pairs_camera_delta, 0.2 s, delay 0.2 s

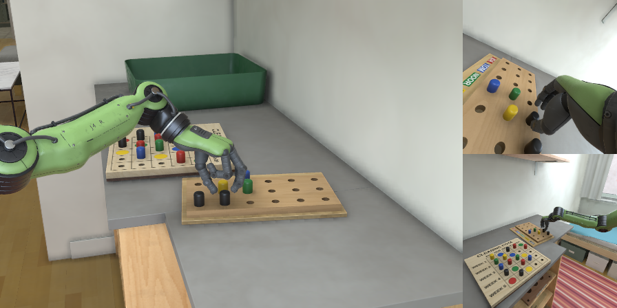R -15 63 1074, 23 93 29, 95 -15 -29, 30, tips 15 24 124, 24 69 126, 7 69 125, -10 40 66. Base. Camera 1299, -1 -94 -35

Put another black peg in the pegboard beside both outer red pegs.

position x=+1 y=+18 z=+6 rotation rx=+0.0 ry=-2.4 rz=-0.8 grip=-15 thumb thumb_x=+0 thumb_y=+8 thumb_z=+0 index index_x=+0 index_y=-8 index_z=+0 middle middle_x=+0 middle_y=-8 middle_z=+1 ring ring_x=+0 ring_y=+0 ring_z=-1 | base forward=+0 left=+0 turn_left=+0.0
